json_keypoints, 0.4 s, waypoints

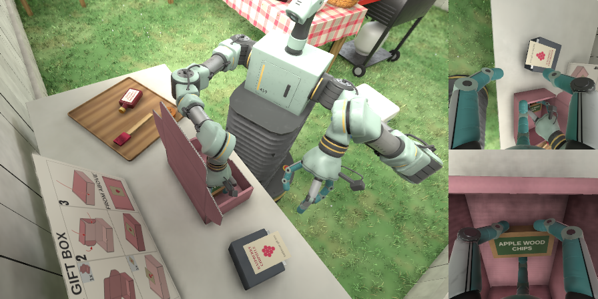R 572 43 806, 6 6 -100, 62 -78 -1, 61, tips 0 -35 145, 29 11 144, -43 24 147. L 520 278 975, 44 6 -90, 88 20 44, 76, tips 0 46 146, 40 -23 146, -40 -23 146. Base. Camera 883 211 1534, -53 -26 -81, -56 82 10
{"right": {"points": [564.9, 35.9, 925.8, 546.7, 75.2, 806.8, 596.9, 11.7, 805.6], "thumb": [0.0, -35.5, 145.4], "index": [29.1, 11.4, 144.4], "middle": [-42.6, 23.6, 146.6]}, "left": {"points": [468.0, 271.3, 1082.7, 562.3, 287.4, 995.9, 478.5, 268.4, 954.0], "thumb": [0.0, 45.5, 146.4], "index": [39.7, -23.0, 146.3], "middle": [-39.8, -22.9, 146.3]}, "base": [0.0, 0.0, 0.000]}

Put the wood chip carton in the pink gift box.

{"right": {"points": [564.6, 36.3, 921.6, 545.5, 78.4, 802.5, 599.8, 9.6, 801.7], "thumb": [0.0, -39.5, 145.4], "index": [33.0, 13.3, 144.4], "middle": [-45.9, 26.6, 146.4]}, "left": {"points": [468.0, 271.4, 1082.5, 562.4, 287.7, 995.8, 478.5, 268.6, 953.7], "thumb": [0.0, 45.8, 146.4], "index": [40.2, -23.4, 146.0], "middle": [-40.3, -22.8, 146.0]}, "base": [-0.1, 1.0, -0.001]}
